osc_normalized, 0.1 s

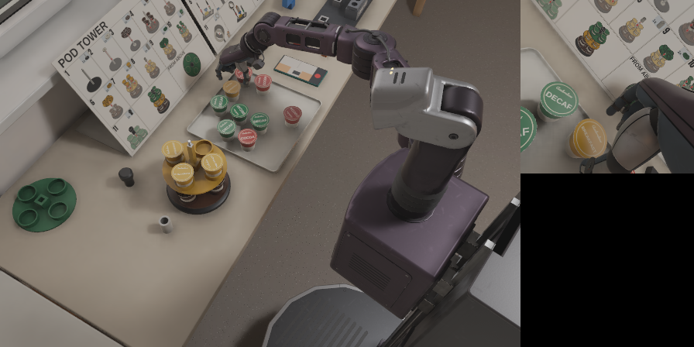R 647 -260 82, 0 1 -100, 90 43 0, 39, tips 13 4 104, 12 74 105, 6 37 62, -8 33 55, -18 33 49. Base. Camera -1 396 999, 36 -42 -83, -77 -64 0

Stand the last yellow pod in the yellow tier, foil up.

[0.001, -0.004, -0.001, -0.004, -0.003, -0.005, 0.04, 0.000, 0.000, 0.000, 0.000, 0.000, 0.000, 0.000, 0.000, 0.000, 0.000, 0.000, 0.000, 0.000, 0.000, 0.000, 0.000, 0.000, 0.000]
